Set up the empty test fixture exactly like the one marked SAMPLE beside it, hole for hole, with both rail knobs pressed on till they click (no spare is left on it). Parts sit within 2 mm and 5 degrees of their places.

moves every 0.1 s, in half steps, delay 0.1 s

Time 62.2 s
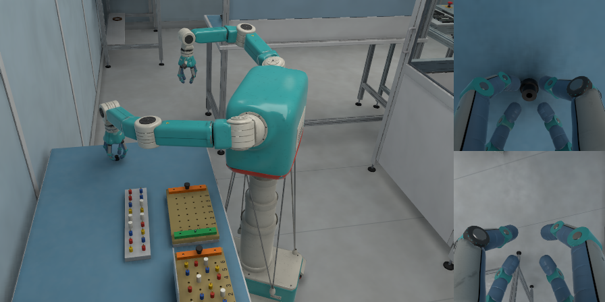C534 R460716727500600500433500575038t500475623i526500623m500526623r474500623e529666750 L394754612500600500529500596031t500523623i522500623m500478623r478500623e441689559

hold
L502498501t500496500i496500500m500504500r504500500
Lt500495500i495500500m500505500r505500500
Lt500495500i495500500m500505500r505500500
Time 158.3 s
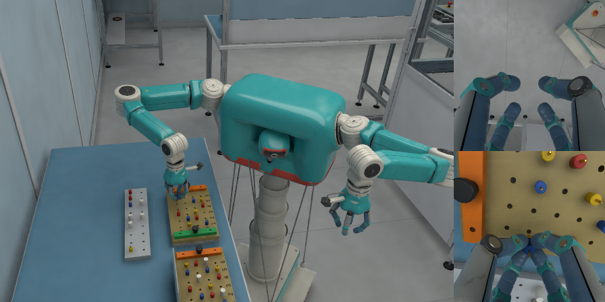C534 R465741536501600499462500407008t500489623i511500623m500510624r490500623e417676591 L590699459500600500411500545032t500522623i522500623m500477624r477500623e655664484

hold
hold
R500502500
R500508500
R500512500
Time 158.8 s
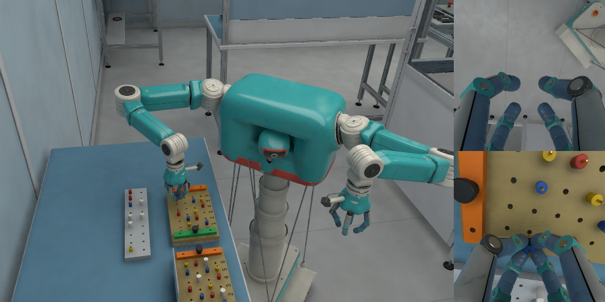C534 R465741536501600499462500407008t500489623i511500623m500510624r490500623e417677591 L590699459500600500411500545032t500522623i522500623m500477624r477500623e655664484

R502512501
R500512503
R500512503
R500510503
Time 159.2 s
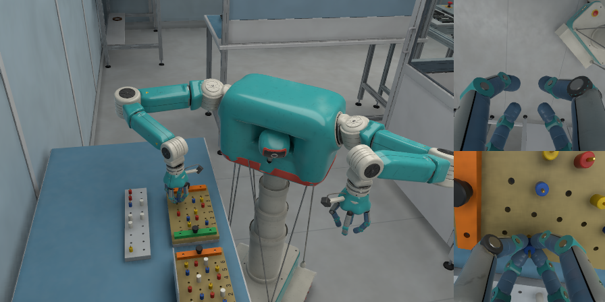C534 R465744536501600499462500407008t500489623i511500623m500510624r490500623e417679591 L590699459500600500411500545032t500522623i522500623m500477624r477500623e655664484

R502508501
hold
hold
hold
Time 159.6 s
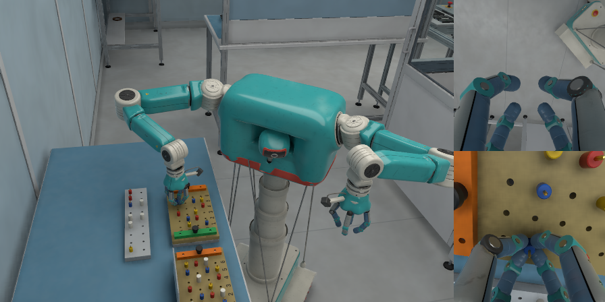C534 R465747536501600499462500407008t500489623i511500623m500510624r490500623e418680590 L590699459500600500411500545032t500522623i522500623m500477624r477500623e655664484

Rt500502500i497500499m500497499r503500499
R500498500t500501500i499500500m500499500r501500500
Rt500499500i502500500m500502500r498500500
R500492503t500497500i503500500m500503500r497500500
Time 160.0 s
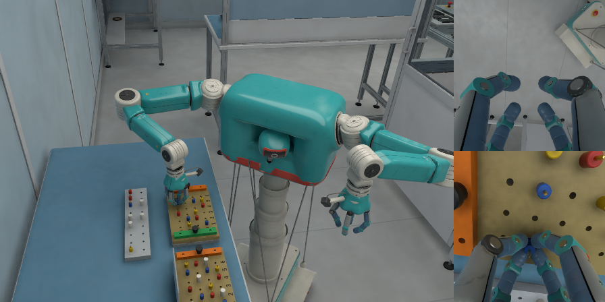C534 R465747536501600499462500407009t500488624i512500623m500511624r489500624e418680590 L590699459500600500411500545032t500522623i522500623m500477624r477500623e655664484

R500478503t500496499i504500499m500504499r496500499
R496460502t500495500i505500500m500507500r494500500
R475450505m500505500r495500500
R447448511t500498500m500503500r497500500
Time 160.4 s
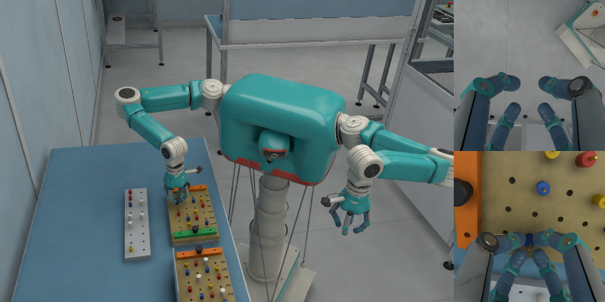C534 R464743537501600499462500407017t500484623i515500623m500515623r485500623e417678591 L590699459500600500411500545032t500522623i522500623m500477624r477500623e655664484

R419464514i501500500
R401482517
R394494519
R393498520e497484554
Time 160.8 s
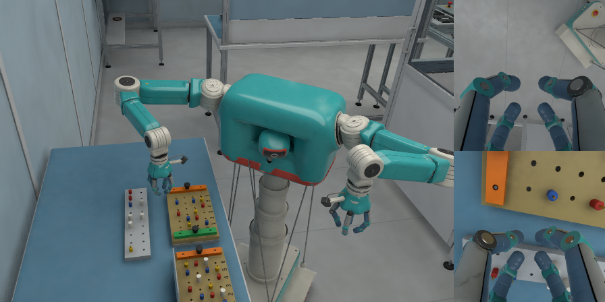C534 R451736539501600499462499407022t500482623i518500623m500518623r482500623e415672603 L590699459500600500411500545032t500522623i522500623m500477624r477500623e655664484

R397502519e499486546
R409510516e500492531
R436520512e499504520
R462522508
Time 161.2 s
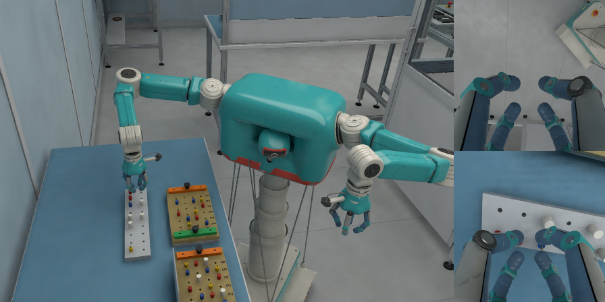C534 R426737543501600499462500407022t500482623i518500623m500518623r482500623e415670614 L590699459500600500411500545032t500522623i522500623m500477624r477500623e655664484

R483516504
hold
hold
hold
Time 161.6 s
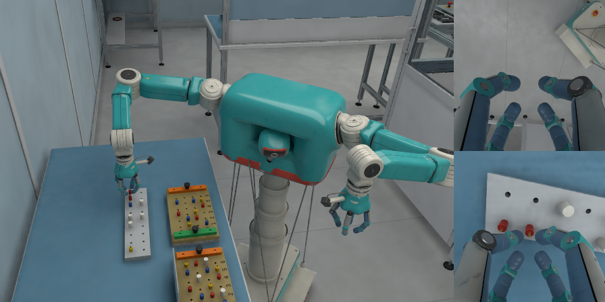C534 R421741544501600499462500407022t500482623i518500623m500518623r482500623e414671615 L590699459500600500411500545032t500522623i522500623m500477624r477500623e656664484

hold
R502512501
R502530501
R502534501
R500526503
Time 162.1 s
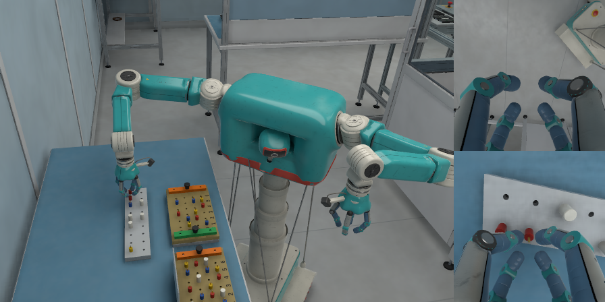C534 R421743544501600499462500407022t500482623i518500623m500518623r482500623e414673614 L590699459500600500411500545032t500522623i522500623m500477624r477500623e656664484

R502518501
R500510500
R500504500
hold
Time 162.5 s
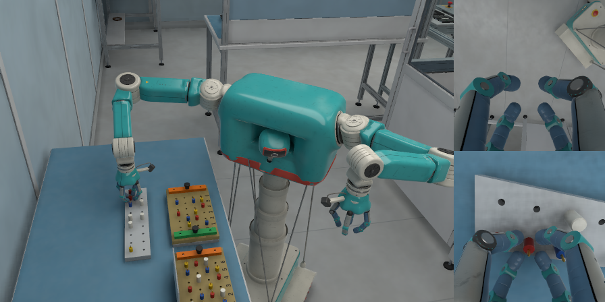C534 R421750544501600499462500407022t500482623i518500623m500518623r482500623e414675613 L590699459500600500411500545032t500522623i522500623m500477624r477500623e656664484

hold
Rt500504500i496500500m500495500r504500500
Rt500505500i495500500m500494500r505500500
Rt500505500i495500500m500494500r505500500
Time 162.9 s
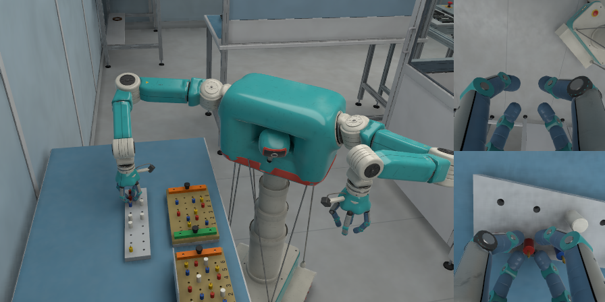C534 R421750544501600499462500407020t500483623i517500623m500517624r483500623e414675613 L590699459500600500411500545032t500522623i522500623m500477624r477500623e656664484

Rt500505500i495500500m500494500r506500500
Rt500505500i495500500m500494500r506500500
Rt500502500i494500500m500497499r506500500
Rt500502498i497500498m500495497r503500498
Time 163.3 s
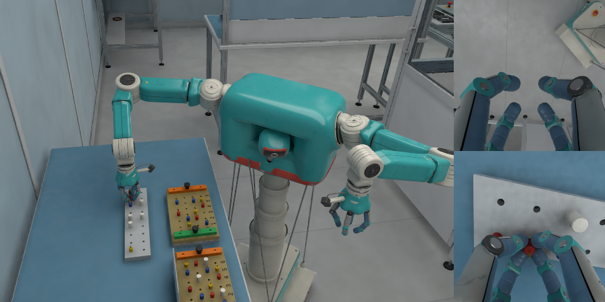C534 R421750544501600499462500407009t500489624i512500624m500511625r488500624e414675613 L590699459500600500411500545032t500522623i522500623m500477624r477500623e656664484

Rt500505497i494500496m500492496r507500496
Rr506500496
hold
Rt500504498
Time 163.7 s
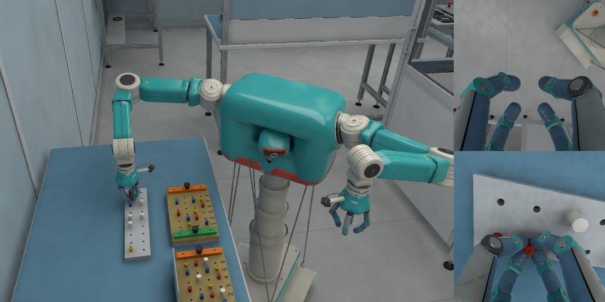C534 R421750544501600499462500407008t500489623i511500623m500510624r489500624e414675613 L590699459500600500411500545032t500522623i522500623m500477624r477500623e656664484

R500492503
R502476501
R507460501500502500500
R534452502502510501500
R567454503500516500500
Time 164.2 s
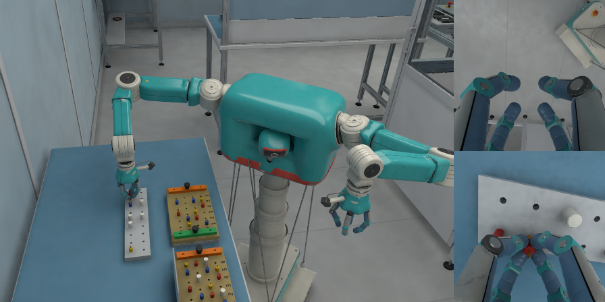C534 R422746544501600499462500408008t500489623i511500623m500510624r489500624e414673614 L590699459500600500411500545032t500522623i522500623m500477624r477500623e656664484

R594468505500520500500
R607484505500522500500
R613494505501524498500e502504460
R613496505501524498500
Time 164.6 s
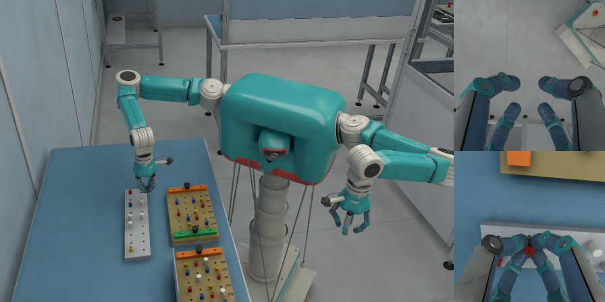C534 R440740544500600499449500414008t500489623i511500623m500510624r489500624e414672611 L590699459500600500411500545032t500522623i522500623m500477624r477500623e656664484

R610498505500524500500
R600498504500522500500
R577500504500516500500
R554502503500510500500
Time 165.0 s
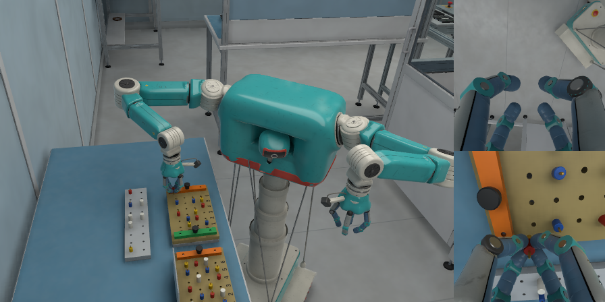C534 R463740545500600500435500424008t500489623i511500623m500510624r489500624e416675599 L590699459500600500411500545032t500522623i522500623m500477624r477500623e655664484

R529502503
R509498502500502497500
hold
hold
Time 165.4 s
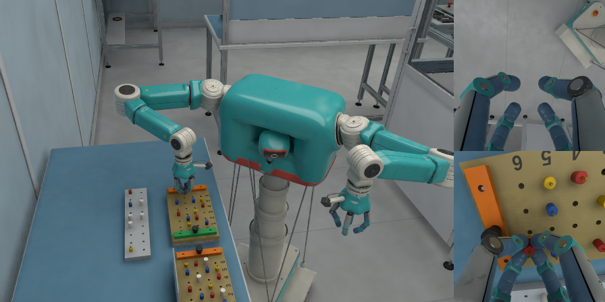C534 R471741545500600500432500427008t500489623i511500623m500510624r489500624e417677593 L590699459500600500411500545032t500522623i522500623m500477624r477500623e655664484

R500504500
R500510500
R502512501
R502512501
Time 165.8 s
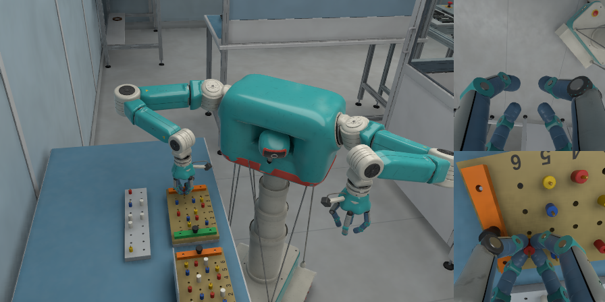C534 R471742545501600500432501427008t500489623i511500623m500510624r489500624e417677593 L590699459500600500411500545032t500522623i522500623m500477624r477500623e655664484

R500512500
R499512502
R500510503i495499498r506499497
R500508503
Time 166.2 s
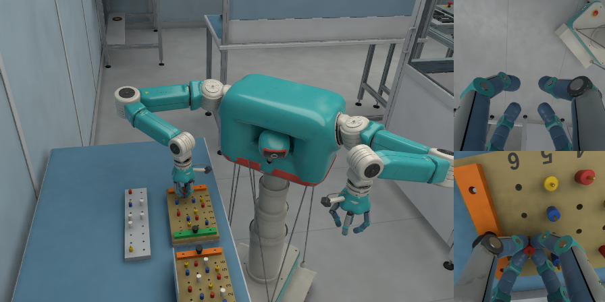C534 R471745545501600500432501427008t500489623i511500623m500510624r489500624e417679593 L590699459500600500411500545032t500522623i522500623m500477624r477500623e655664484

hold
hold
hold
R502498501t500502499i497500499m500496498r503500499
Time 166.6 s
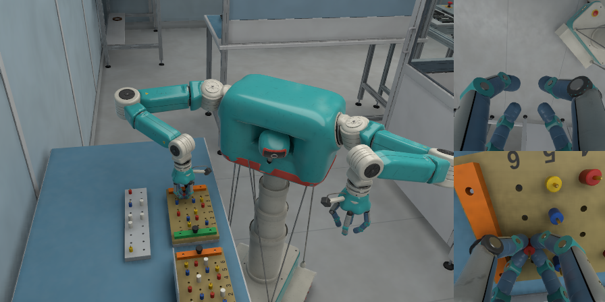C534 R471747545501600500432501427008t500489623i511500623m500510624r489500623e417680593 L590699459500600500411500545032t500522623i522500623m500477624r477500623e655664484

Rt500501500i499500500m500499500r501500500
Rt500499500i502500500m500502500r498500500
R500492500t500497500i503500500m500503500r497500500
R500480500t500496500i504500500m500504500r496500500
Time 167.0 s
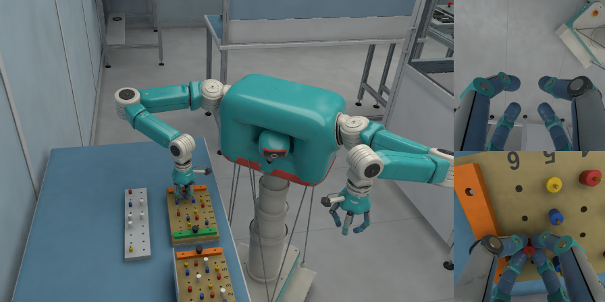C534 R471747545501600500432501427010t500488624i512500624m500511624r488500624e417681593 L590699459500600500411500545032t500522623i522500623m500477624r477500623e655664484

R498466496t500494500i505500500m500507500r494500500
R488458480t500496499m500505499
R476458460r497500499
R464472437
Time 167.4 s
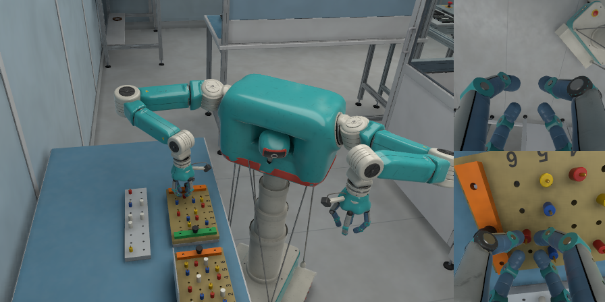C534 R469741543501600500432501427021t500482623i517500624m500517624r483500624e417677593 L590699459500600500411500545032t500522623i522500623m500477624r477500623e655664484

R454486421500500503500e510496469
R449494414e513498462
R451498415e515502460
R452500417e517510457
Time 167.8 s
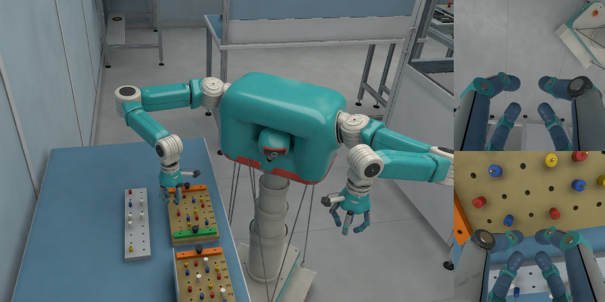C534 R460738527500600500432500427023t500482623i518500624m500518623r482500623e419676587 L590699459500600500411500545032t500522623i522500623m500477624r477500623e656663484

R452494414e522508451
R449494414e525508451
R451496415e530506447
R451496415
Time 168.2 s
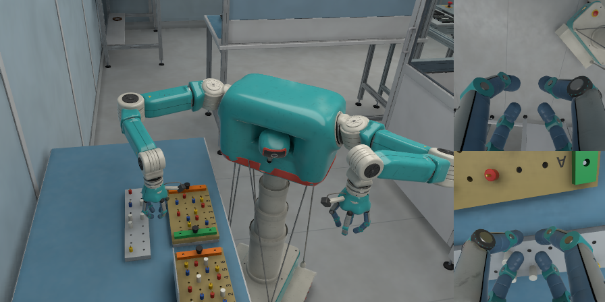C534 R449738509501600500432501427023t500482623i518500624m500518623r482500623e424678576 L590699459500600500411500545032t500522623i522500623m500477624r477500623e655664484

R451498415
R454500421
R459502427
R471506447
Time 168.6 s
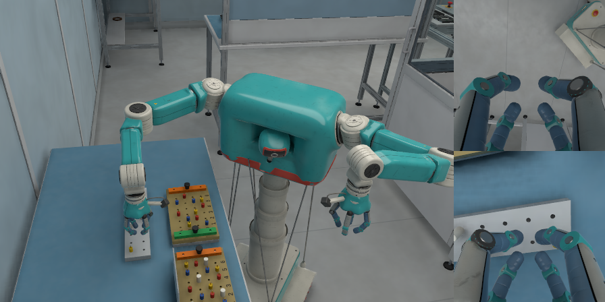C534 R439738490501600501432501427023t500482623i518500624m500518623r482500623e433680562 L590699459500600500411500545032t500522623i522500623m500477624r477500623e656664484

R481512469
R490508487
hold
R500496500
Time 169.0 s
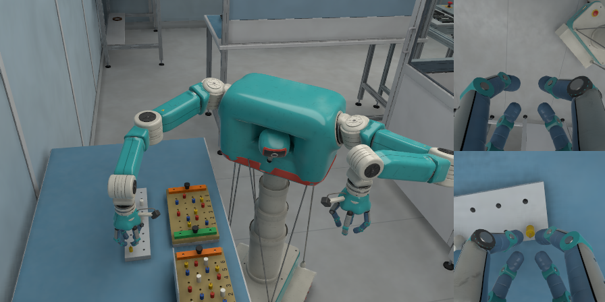C534 R434741482501600500432501427023t500482623i518500624m500518623r482500623e441682554 L590699459500600500411500545032t500522623i522500623m500477624r477500623e656664484

hold
hold
R502516501
R500532503
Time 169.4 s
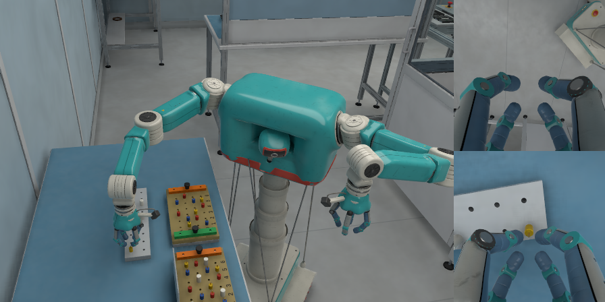C534 R434741482500600500432500427023t500482623i518500624m500518623r482500623e442682554 L590699459500600500411500545032t500522623i522500623m500477624r477500623e656664484

R500536503
R500528500
R502520501
R500512503
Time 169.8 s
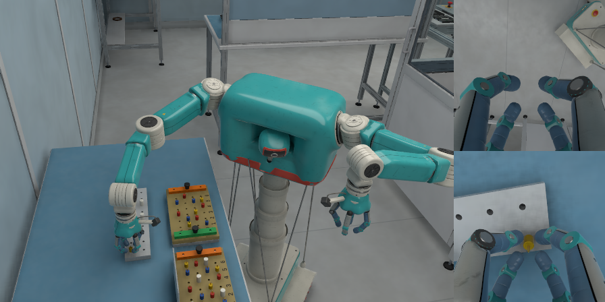C534 R434749482501600500431501427023t500482623i518500624m500518623r482500623e443686554 L590699459500600500411500545032t500522623i522500623m500477624r477500623e656664484

hold
hold
Rt500503501i495500500m500496500r503500501
Rt500504501i494500500m500495500r504500501
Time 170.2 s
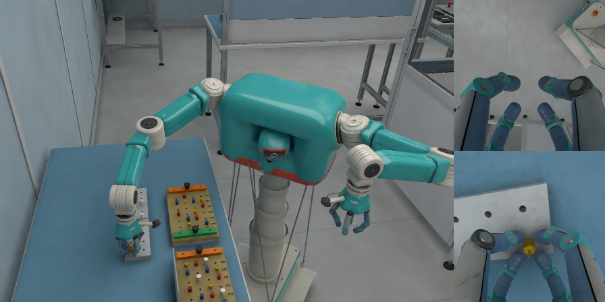C534 R434750482501600500431500427023t500482623i518500624m500518623r482500623e443687554 L590699459500600500411500545032t500522623i522500623m500477624r477500623e656664484

Rt500504500i494500499m500495500r505500500
Rt500506500i493500500m500494500r506500500
Rt500505500i494500500m500494500r506500500
Rt500505500i494500500m500494500r506500500
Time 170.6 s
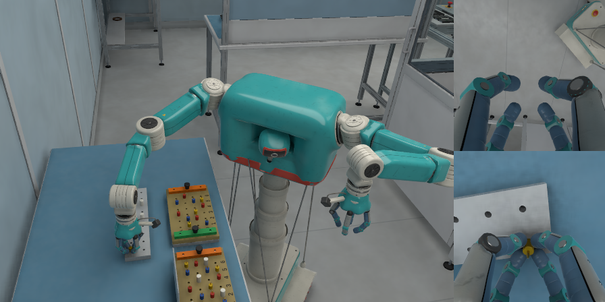C534 R434750482501600500431500427011t500488623i511500624m500512624r487500624e443687554 L590699459500600500411500545032t500522623i522500623m500477624r477500623e656664484

Rt500502499i496500498m500498499r503500498
Rt500505497i492500495m500494496r508500495
hold
Rr507500497
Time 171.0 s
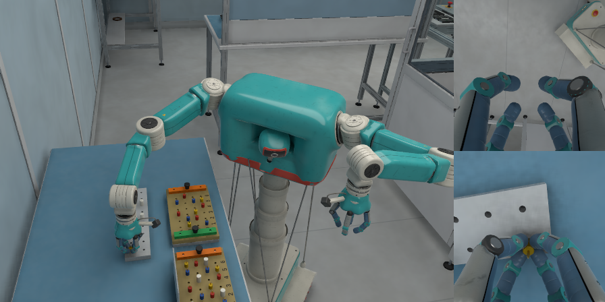C534 R434750482501600500431500427008t500489624i510500624m500511623r488500624e443687554 L590699459500600500411500545032t500522623i522500623m500477624r477500623e656664484

Rt500504498
R502494501
R500480500
R502462504
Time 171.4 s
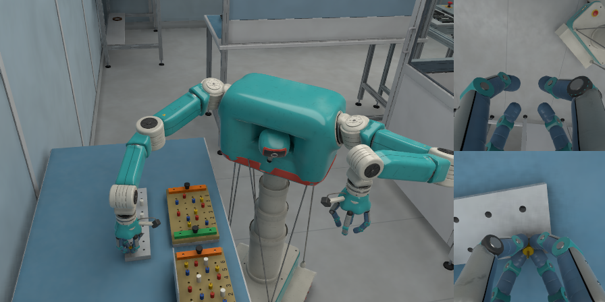C534 R434750482501600500431500427008t500489623i510500624m500511623r488500624e443687554 L590699459500600500411500545032t500522623i522500623m500477624r477500623e656664484

R512448526e462466531
R525448552
R535464578
R545482594
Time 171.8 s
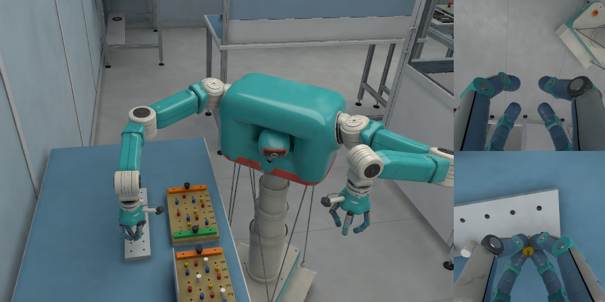C534 R437740489500600500432500427008t500489623i510500624m500510623r488500624e436681560 L590699459500600500411500545032t500522623i522500623m500477624r477500623e656664484

R548492599
R548496599e455488574
R548498602e464488566
R547498601e469488565
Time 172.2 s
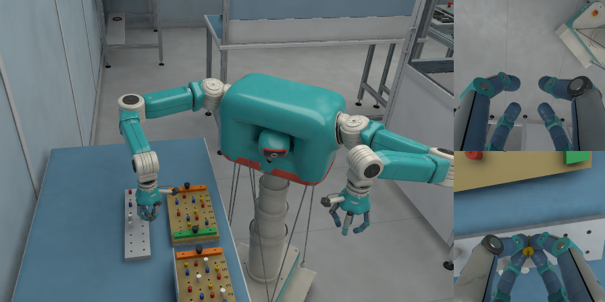C534 R447739510500600499432499427008t500489623i510500624m500510623r488500624e423678577 L590699459500600500411500545032t500522623i522500623m500477624r477500623e655664484

R548496599i494500497m500495498r507500496e476488558
R548498596e479488557
R545500594
R541496586
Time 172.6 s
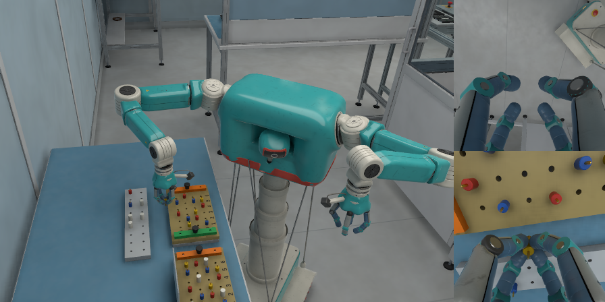C534 R457739531500600499432499427008t500489623i510500624m500511623r488500624e418676590 L590699458500600500411500545032t500522623i522500623m500477624r477500623e655664484

R532506568501500498500
R521508543
R511506522
hold
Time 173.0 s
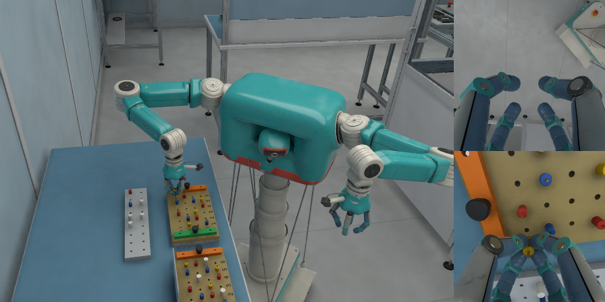C534 R463740543500600499432499427008t500489623i510500624m500511623r488500623e416675597 L590699459500600500411500545032t500522623i522500623m500477624r477500623e656664484

hold
hold
R502504501 Le498510499
R503510500
R503510500
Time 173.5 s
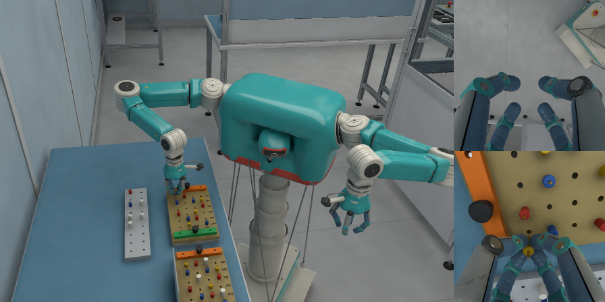C534 R463741544500600500432500427008t500489623i510500624m500511623r488500623e416676598 L590699459500600500411500545032t500522623i522500623m500477624r477500623e656664484

R500510500
R500514503
R500512503
R502510501
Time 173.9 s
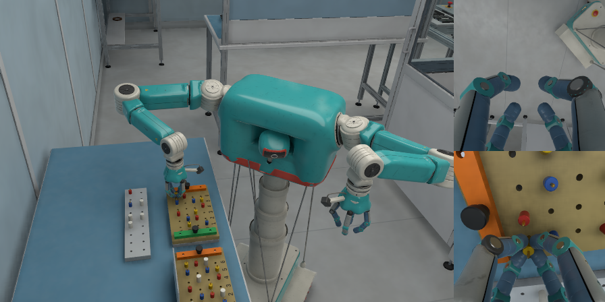C534 R464745544500600500432500427008t500489623i510500624m500511623r488500623e416678597 L590699459500600500411500545032t500522623i522500623m500477624r477500623e655665484

R500508500
hold
R502498501
hold
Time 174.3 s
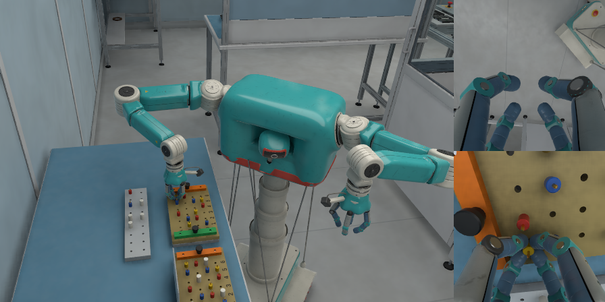C534 R463747544500600500432500427008t500489623i510500624m500511623r488500623e416680597 L590699459500600500411500545032t500522623i522500623m500477624r477500623e655665484

hold
R502498501t500503498i495500498m500496498r505500498
Rt500501499i498500499m500499499r502500499
Rt500499500i501500500m500501500r499500500
R500494503t500498500i502500500m500502500r498500500
R500480503t500497500i503500500m500503500r497500500
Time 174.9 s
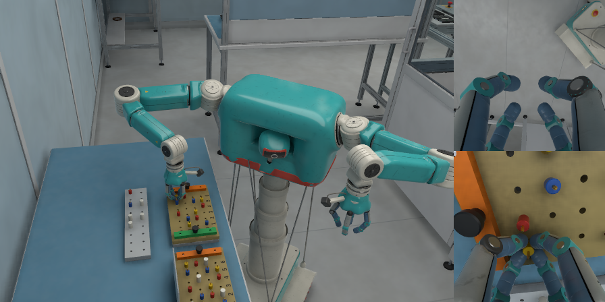C534 R464747544500600500432500427009t500488623i510500624m500511623r488500624e416680597 L590699459500600500411500545032t500522623i522500623m500477624r477500623e655665484

R496466499t500496500i504500500m500504500r496500500
R472460493t500495500i507500500m500505500r496500500
R445462488t500497500
R425476485i503500500
